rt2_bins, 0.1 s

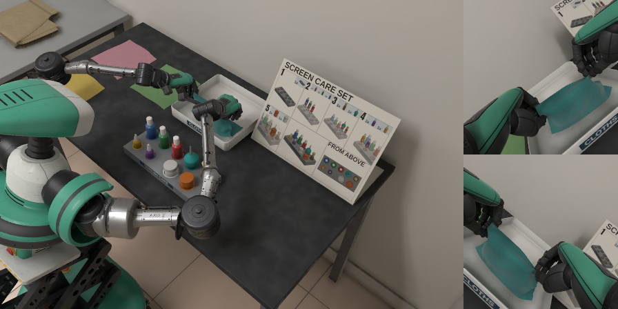R 683 -219 85, 24 11 -97, 96 12 25, 0, tips 15 45 122, 21 57 125, 4 55 124, -13 53 122, -28 55 109. L 687 -65 74, 22 -18 -96, -94 22 -25, 0, tips 16 -47 122, 21 -55 126, 4 -48 124, -13 -47 122, -28 -50 109. Base. Camera -159 -912 1124, 52 41 -75, 62 -78 1

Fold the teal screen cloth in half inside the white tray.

0 131 127 124 128 130 128 255 128 128 128 128 128 128 128 128 128 128 128 128 128 128 128 130 128 126 128 130 128 255 128 128 128 128 128 128 128 128 128 128 128 128 128 128 128 128 128 128
